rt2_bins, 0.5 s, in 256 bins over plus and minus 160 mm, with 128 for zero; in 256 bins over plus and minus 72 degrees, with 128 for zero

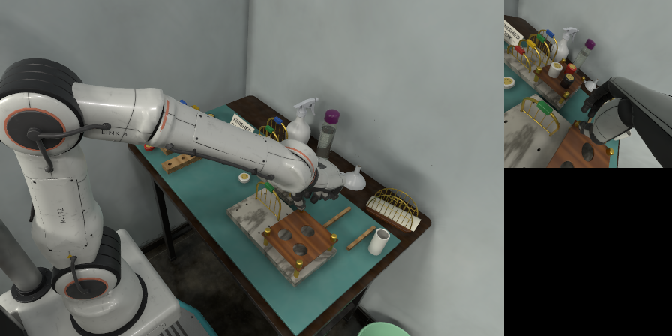R 578 -133 124, 8 1 -100, 99 13 8, 20, tips 22 47 175, 33 91 178, 9 87 176, -14 60 82, -32 58 74. Base. Camera 44 -465 808, 51 52 -69, 75 -66 5

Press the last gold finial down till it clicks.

0 141 129 125 128 128 128 203 127 127 128 128 128 128 128 129 128 128 125 135 129 126 136 128 128 128
